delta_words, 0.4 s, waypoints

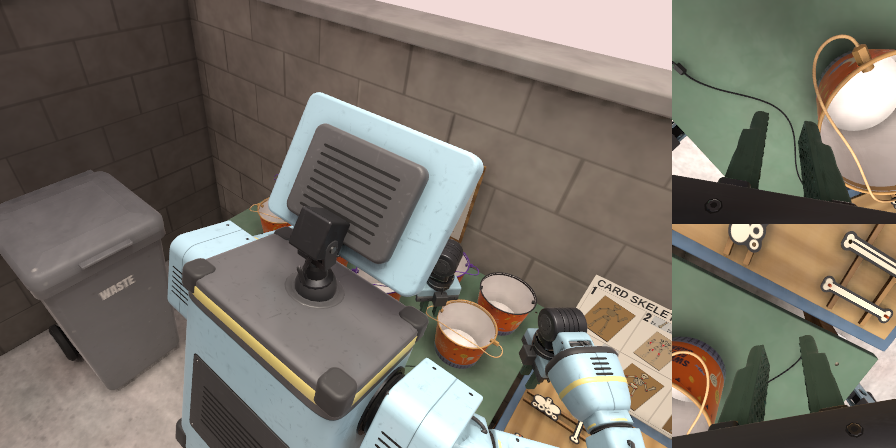R 509 896 527, 2 100 -1, -1 -1 -100, 25. L 301 897 716, 0 100 0, 100 0 10, 25. Base. Camera 1081, 3 64 77, 100 -5 0

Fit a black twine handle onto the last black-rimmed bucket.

R right 3 down 43 near 32 cw 33 L left 11 down 42 near 20 ccw 32 tipleft 1 B500500500
